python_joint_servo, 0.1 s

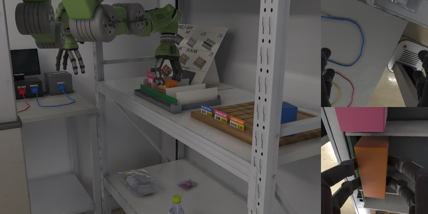R joints -36 30 50 16 52 -143 91, 498 83 73, -15 -21 -97, 99 -1 -15, 34, tips 18 -24 146, 18 25 146, -18 24 146, -18 -25 146. L joints 65 -35 91 55 57 -144 101, 239 525 81, 0 0 -100, 32 -95 0, 126, tips 18 74 147, 18 -74 147, -18 -74 147, -18 74 147. Torso joints 815. Base. Camera -166 -1137 359, 45 85 -27, 89 -46 -1
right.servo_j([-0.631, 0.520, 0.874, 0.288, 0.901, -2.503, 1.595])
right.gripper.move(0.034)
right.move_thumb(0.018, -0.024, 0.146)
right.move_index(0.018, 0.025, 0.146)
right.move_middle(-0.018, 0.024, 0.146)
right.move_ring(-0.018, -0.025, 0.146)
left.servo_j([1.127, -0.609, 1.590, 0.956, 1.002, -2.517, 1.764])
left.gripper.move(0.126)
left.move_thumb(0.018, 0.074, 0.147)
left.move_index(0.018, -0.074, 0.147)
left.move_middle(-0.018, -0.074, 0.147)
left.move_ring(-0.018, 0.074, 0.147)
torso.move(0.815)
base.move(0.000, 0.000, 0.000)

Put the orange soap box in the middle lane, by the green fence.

right.servo_j([-0.633, 0.507, 0.870, 0.302, 0.889, -2.495, 1.585])
right.gripper.move(0.019)
right.move_thumb(0.018, -0.014, 0.143)
right.move_index(0.018, 0.011, 0.142)
right.move_middle(-0.018, 0.011, 0.142)
right.move_ring(-0.018, -0.011, 0.142)
